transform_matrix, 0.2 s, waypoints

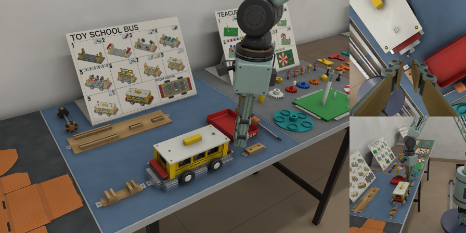R 333 -531 64, 0 0 -100, -64 -77 0, 21. Base. Camera 860 -19 579, -44 -72 -54, -86 51 2
matrix: 0.772 -0.636 0.001 0.333 -0.636 -0.772 -0.002 -0.531 0.002 0.001 -1.000 0.064; gripper: 0.021
base: 0.000 0.000 0.000

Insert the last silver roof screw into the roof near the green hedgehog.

matrix: 0.766 -0.643 0.002 0.334 -0.643 -0.766 0.002 -0.531 0.000 -0.003 -1.000 0.037; gripper: 0.016
